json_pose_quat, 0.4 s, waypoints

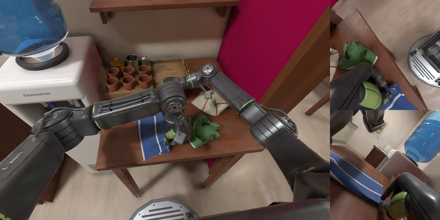R 541 -62 27, 2 50 -87, 1 87 50, 0, tips 14 38 123, 16 55 125, 7 43 69, -10 40 63, -21 40 57. L 340 -59 25, -1 50 -86, 2 86 50, 0, tips 15 -38 123, 17 -53 124, 6 -45 64, -10 -43 57, -22 -41 52. Base. Head -8 52. Camera 98 -12 535, 61 -9 -79, -14 -99 0
{"right": {"position": [0.541, -0.062, 0.027], "rotation": [0.006, 0.007, 0.966, 0.258], "gripper": 0.000, "thumb": [0.014, 0.038, 0.123], "index": [0.016, 0.055, 0.125], "middle": [0.007, 0.043, 0.069], "ring": [-0.010, 0.040, 0.063], "little": [-0.021, 0.040, 0.057]}, "left": {"position": [0.340, -0.059, 0.025], "rotation": [0.007, -0.006, -0.966, -0.260], "gripper": 0.000, "thumb": [0.015, -0.038, 0.123], "index": [0.017, -0.053, 0.124], "middle": [0.006, -0.045, 0.064], "ring": [-0.010, -0.043, 0.057], "little": [-0.022, -0.041, 0.052]}, "base": [0.000, 0.000, 0.000], "head": [-0.140, 0.908]}

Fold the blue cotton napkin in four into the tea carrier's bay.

{"right": {"position": [0.541, -0.063, 0.027], "gripper": 0.006, "thumb": [0.015, 0.032, 0.125], "index": [0.015, 0.062, 0.126], "middle": [0.007, 0.043, 0.074], "ring": [-0.010, 0.040, 0.066], "little": [-0.021, 0.039, 0.060]}, "left": {"gripper": 0.009, "thumb": [0.015, -0.030, 0.124], "index": [0.015, -0.064, 0.125], "middle": [0.006, -0.044, 0.071], "ring": [-0.010, -0.040, 0.065], "little": [-0.021, -0.039, 0.058]}, "head": [-0.142, 0.907]}
